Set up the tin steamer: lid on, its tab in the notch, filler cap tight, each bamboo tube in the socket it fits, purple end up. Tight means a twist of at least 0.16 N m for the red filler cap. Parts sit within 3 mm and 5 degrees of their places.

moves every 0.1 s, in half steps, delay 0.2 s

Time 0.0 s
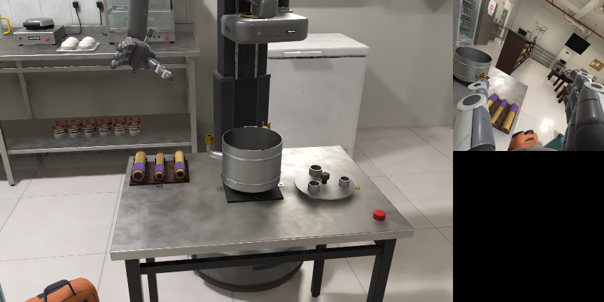C526 R430585589527507404414457473152t500408676i530590678m500590678r470590678e439487634

hold
Ri500503499r500503499
Ri500513494r500513494
Ri500520490r500520490
Ri500528483r500528483
Ri500522485r500522485
Ri500512491r500512491
Ri500506495r500506495
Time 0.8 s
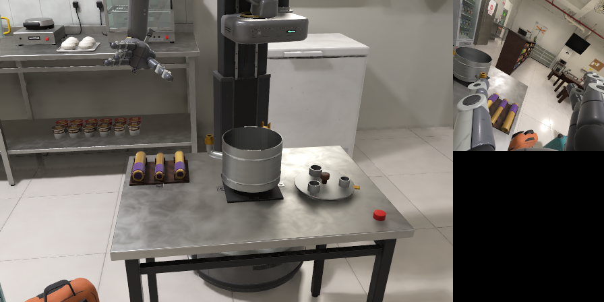C526 R430585589527507404414457473152t500407676i530619662m500590678r470619662e439487634

Ri500503497r500503497
hold
Ri500502498r500502498
R503500497500498500500i500504496r500504496
R507500494501496498500i500504496r500504496
R512500491503494495500
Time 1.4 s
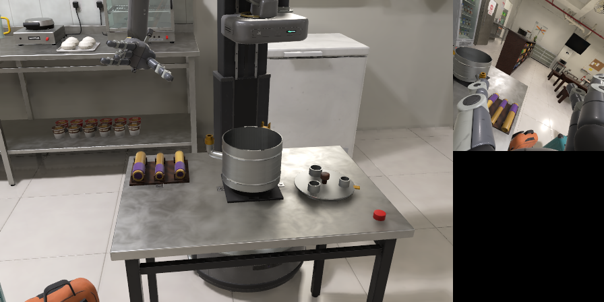C526 R430585589527507404414457473152t500407676i530622660m500590678r470622660e439487634

R518500489505492495500
R523500486507490494500i500503497r500503497e507490488
R526500483508488492500e509488487
R532500481510486491500i500503497r500503497e509488481
R538502479512482491500e512486476
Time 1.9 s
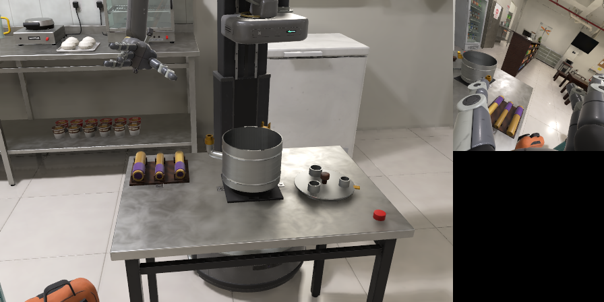C526 R434585586534510407414463465152t500407676i530622660m500590678r470622660e441486630

R539502477514482490500e514486474
R543502476516480490500i500503497r500503497e517486471
R550502478518478489500e519484470
R553504480520476488500e520482468
R553504480522476490500i500503497r500503497e522480465
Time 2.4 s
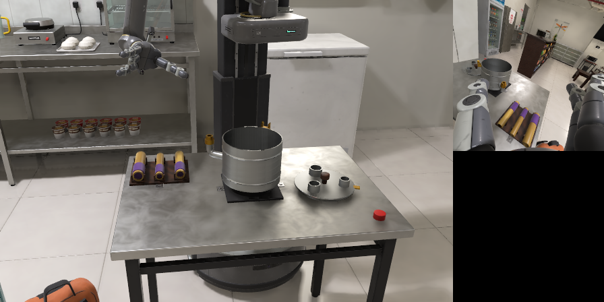C526 R446586580551517416419477446152t500407676i530620661m500590678r470620661e445482623

R555506481525476491500e526480464
R557506482527474493500i500503497r500503497e529478463
R560506486529474492500i500503497r500503497e533478460
R559506488531474494500i500503497r500503497e535476462
R558508491532474497500i500503497r500503497e538474465
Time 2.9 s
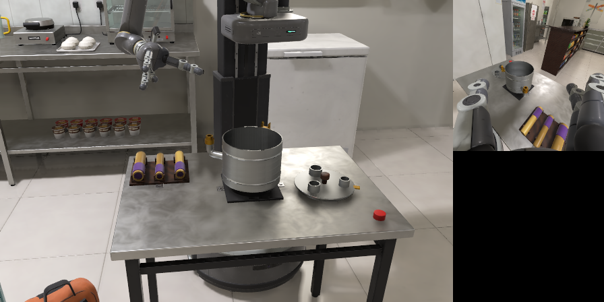C526 R462587575571528435433499426152t500407676i530618663m500590678r470618663e452476613

R554508494533476501500e540474464
R553508496535476505500e544472463
R551510497537476507500e546474465
R547510498536478511500i500506495r500506495e547474469
R543510499535478513500e550472470
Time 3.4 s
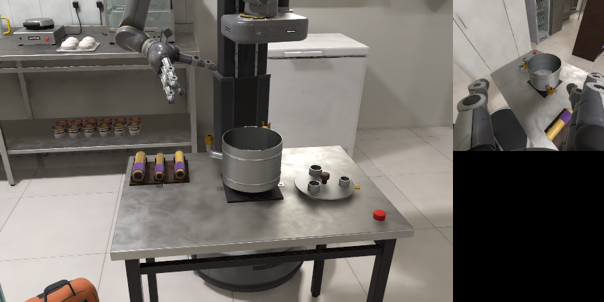C526 R478590574583544466451526417152t500407676i530616665m500590678r470616665e463469603

R539510500534480518500e552474471
R533510499533482522500i500505496r500505496e555474475
R528508497531482525500i500505496r500505496e556474477
R525508493530484527500i500505496r500505496e556474479
R524508487527488530500i500504496r500504496e559474482
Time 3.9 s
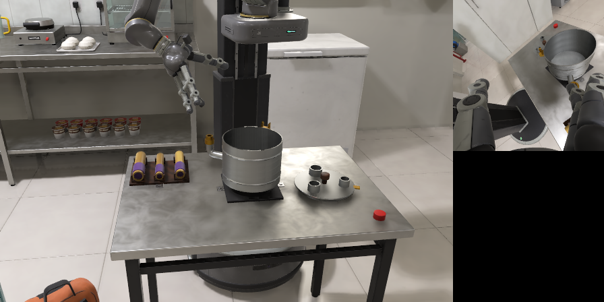C526 R488594574578563499461547421152t500407676i530620661m500590678r470620661e477462595

R521506484521490532500e561474488
R518504481518490535500i500503497r500503497e560474492
R515502477514492536500e559474495
R514500469509494535500r500503497e557474497
R517498464505494534500i500504496r500504496e556476499
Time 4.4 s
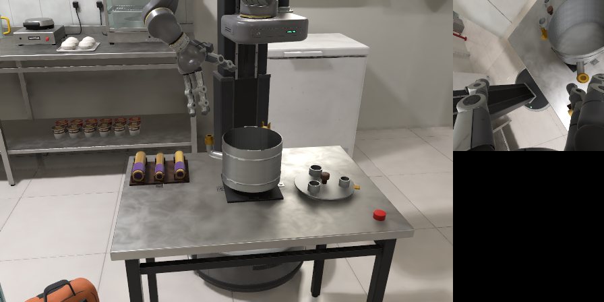C526 R493596571555580522453552428152t500407676i530622660m500590678r470621660e493455592

R521496461501496535500e557476503
R524494458497500534500e553478506
R532494456493502529500i500504496e550480509
R537494453490504525500e548482510
R543494453488504524500e546482510
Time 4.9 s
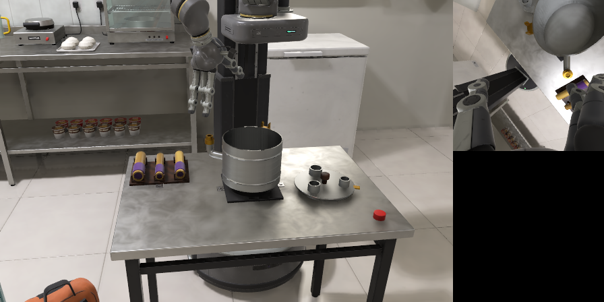C526 R498596560527593525441536428152t500407676i530622660m500590678r470621660e508449593

R548492456487506520500e545482513
R553490457484508517500e541484514
R556490456483508515500e538486517
R558490460482506511500e536488517
R559488464482506509500e534488518
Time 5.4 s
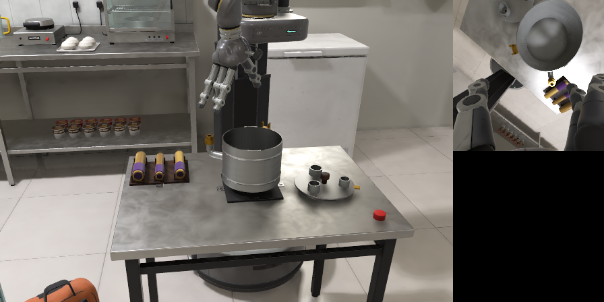C526 R510594547509599512431515429152t500407676i530622660m500590678r470621660e520445596

R560486467481508507500e529486517
R560486469483508505500e526488518
R559488474484506502500
R558486476484506500500
R554484479483506498500
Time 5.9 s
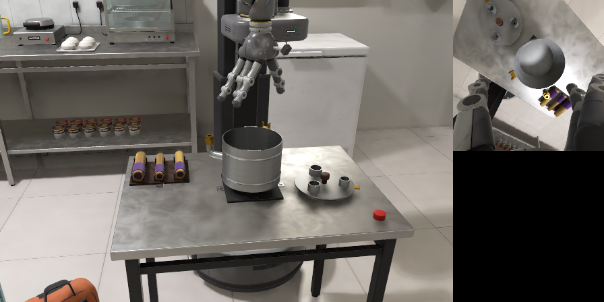C526 R527590537502600495425498433152t500407676i530622660m500590678r470621660e528442600

R553486482485504498500e512492515
R550486485487504497500
R546486486488504495500
R543488491490504494500
R538490494491502496500
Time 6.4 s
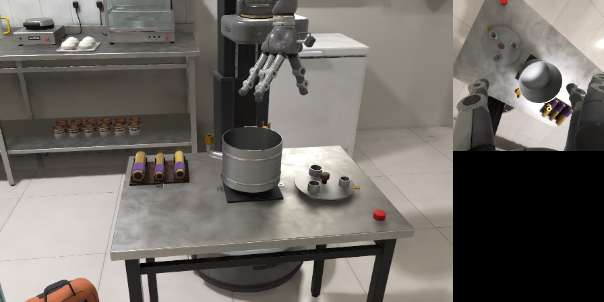C526 R541586531502598482422490438152t500407676i530622660m500590678r470621660e533440605

R533490493493502496500
R528492495493502498500e502496506
R522494496495502497500e499496504
R516494498497500497500
R510496499498500499500
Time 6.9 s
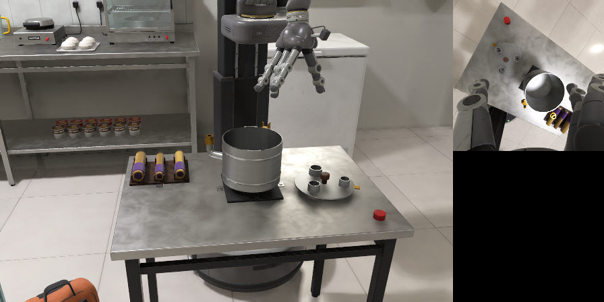C526 R551584529505597474420488441152t500407676i530622660m500590678r470621660e536439607

hold
R502500499
hold
hold
hold
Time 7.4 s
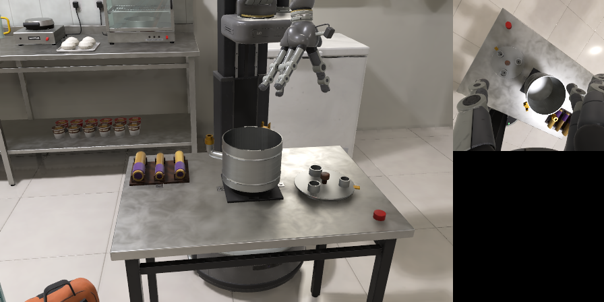C526 R553583529506596473420488441152t500407676i530622660m500590678r470621660e536439607

R504504501499506498500t500507500i500503497m500493500r500503497
R509512502499512498500t500512500m500488500
R514518505499516498500t500511500m500489500
R518524506499522498500t500509499m500490499r500504496
R522530506499530498500t500507499m500489499
R529536509499534498500t500507500m500489500
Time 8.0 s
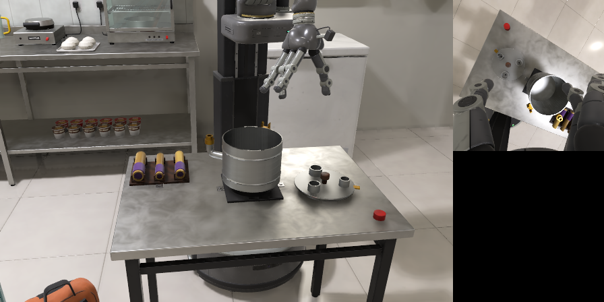C526 R555586530504596472414489450136t500419676i530621660m500578679r470620661e541440606

R531540508497536497500t500507500m500488500
R531542508497540497500t500507500m500487500
R531544508499540496500t500508500m500488500
R533544508499538496500t500508499m500488500
R531546508499538496500t500508499m500488500
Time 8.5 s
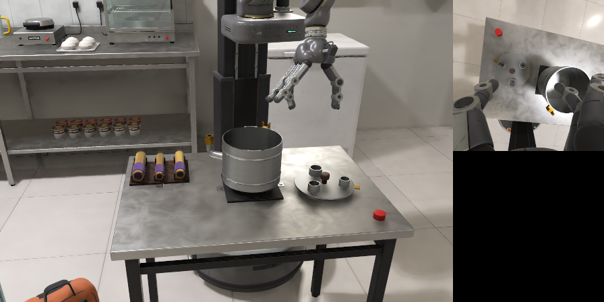C526 R563597532497596471402492483107t500429676i530621660m500559678r470620661e560447603

R531548508497540497500t500509500m500488500
R531550508497540497500t500509500m500488500
R532554510499538496500t500510500m500488500
R531558508499538496500t500510500m500488500
R529564507499538496500t500510500m500489500
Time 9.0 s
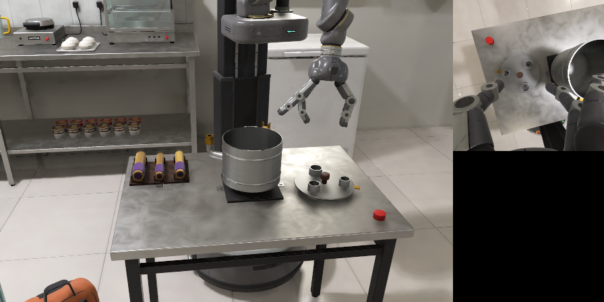C526 R572610534490596472402496521078t500441676i530621660m500542678r470620661e580460602

R527570507499534496500t500512500m500495500
R522574504499530498500t500512500m500496500
R517570502499524498500t500512500
R510562497498516499500t500512500
R502552493498508499500t500502499m500497499
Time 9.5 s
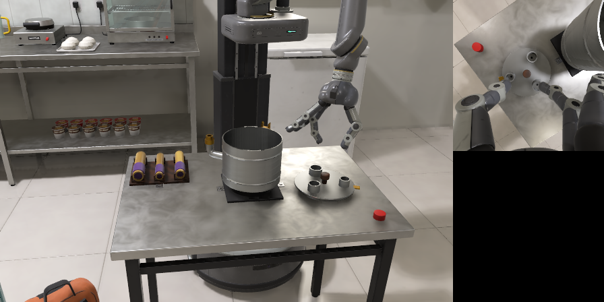C526 R579629535484596477415499552051t500456676i530621660m500530678r470620661e595478599

R498542494499504498500t500507498i500501499m500487496r500502498
R497528497t500505500i500504497m500501500r500505496
R497514497t500504500
R498506499t500500501m500506502
Rt500502501m500503501r500504496
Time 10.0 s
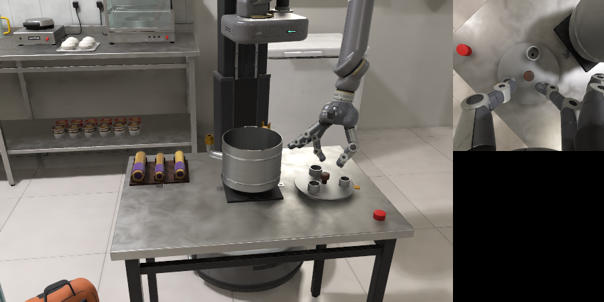C526 R579641534483596477419500558035t500466675i530622660m500525677r470620661e597487595

R500502500
Rt500502500
Rr500504496
hold
R499502498
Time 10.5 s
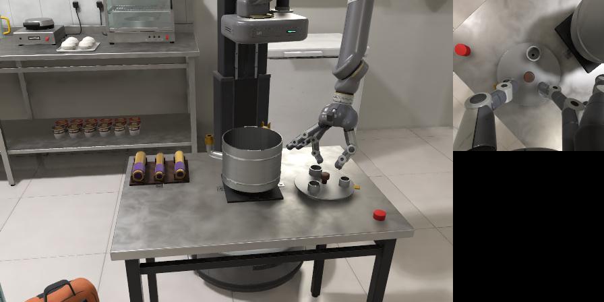C526 R579642534484596477418500558037t500468676i530625657m500529678r470622660e597487594

R497516495
R492530494
R491538490
R493536488t500504500m500496500r500503497
R494530493t500511500m500489500
R497518497t500506499i500498502m500491498r500502498
